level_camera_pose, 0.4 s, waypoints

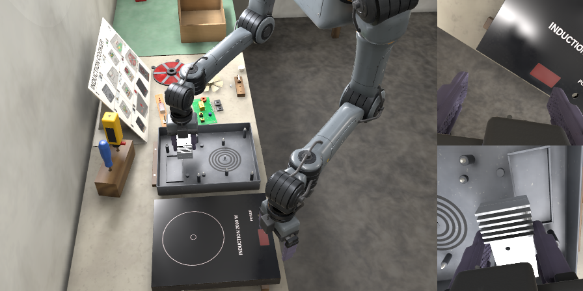R -113 1027 962, 1 100 0, -100 1 -8, 50. L 144 965 575, 0 100 0, -47 0 88, 94. Base. Camera 1900, 0 73 68, 100 0 0
R472757490501600500400501492050 L536741394500600500453500588094 B500500500

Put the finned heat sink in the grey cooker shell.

R463765480500600499400500492040
